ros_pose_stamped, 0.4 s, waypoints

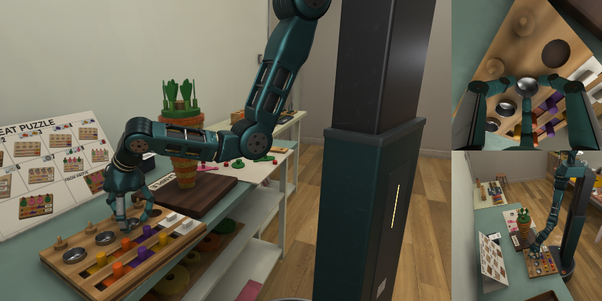R 300 384 804, 0 0 -100, -93 -37 0, 46, tips 0 -30 152, 27 16 152, -28 16 152. Base. Camera -342 604 1185, 72 -62 -30, -66 -75 -3
pose: {position: {x: 0.2999, y: 0.3838, z: 0.8043}, orientation: {x: 0.829, y: -0.559, z: 0.000, w: 0.000}}
gripper: {position: 0.0458}
thumb: {thumb_x: 0.0000, thumb_y: -0.0304, thumb_z: 0.1524}
index: {index_x: 0.0272, index_y: 0.0157, index_z: 0.1522}
middle: {middle_x: -0.0276, middle_y: 0.0159, middle_z: 0.1522}
base: {forward: 0.0000, left: 0.0000, turn_left: 0.000}

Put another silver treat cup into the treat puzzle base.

pose: {position: {x: 0.3000, y: 0.3836, z: 0.8038}, orientation: {x: 0.830, y: -0.557, z: 0.000, w: 0.000}}
gripper: {position: 0.0592}
thumb: {thumb_x: 0.0000, thumb_y: -0.0409, thumb_z: 0.1526}
index: {index_x: 0.0347, index_y: 0.0199, index_z: 0.1524}
middle: {middle_x: -0.0351, middle_y: 0.0201, middle_z: 0.1524}
base: {forward: 0.0002, left: 0.0000, turn_left: 0.001}
